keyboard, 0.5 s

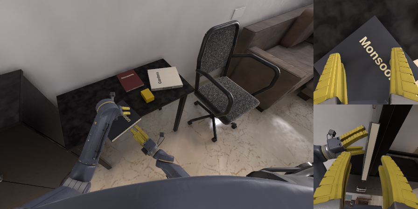R -128 715 339, -72 -2 69, 2 100 5, 71. L -247 705 460, -10 86 50, 98 0 20, 108. Camera 736, 0 80 60, 100 0 0

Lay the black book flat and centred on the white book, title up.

R> a13 f8 s7 k2 e1 j1 x1 L> r1 w1
